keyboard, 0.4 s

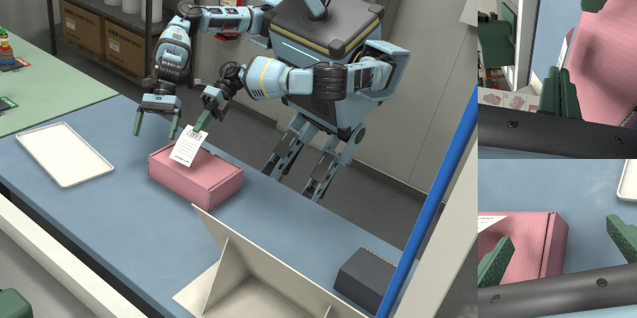R -160 813 1288, -11 67 -74, -93 19 31, 110. L -27 757 1250, -43 54 -72, 33 84 43, 0. Base. Camera 933, 7 56 83, 99 -12 0

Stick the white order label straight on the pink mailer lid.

R> s4 q1 L> a1 f4 s1 x1
